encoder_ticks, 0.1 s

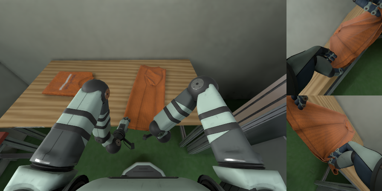R joints 98 2 45 125 70 50 36, 387 -78 26, 3 0 -100, 100 0 3, 0, tips 12 30 104, 18 39 105, 3 41 106, -11 39 102. L joints 98 -9 0 127 -46 88 -44, 401 99 24, 36 -7 -93, -92 16 -37, 38, tips 13 -14 104, 17 -65 105, 3 -64 105, -10 -64 102. Torso joints 762. Base. Head 0 52. Camera 130 0 688, 61 0 -79, 0 -100 0
3167,2069,2563,3469,2845,2622,2460,0,12,30,104,18,39,105,3,41,106,-11,39,102,3160,1942,2043,3496,1527,3047,1543,38,13,-14,104,17,-65,105,3,-64,105,-10,-64,102,762,0,0,2048,2047,2639

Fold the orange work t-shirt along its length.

3167,2070,2563,3470,2844,2622,2460,0,18,68,81,14,16,90,5,27,98,-11,39,102,3159,1924,2032,3498,1525,3056,1564,38,13,-14,104,17,-65,105,3,-65,105,-10,-64,102,762,0,0,2048,2049,2639
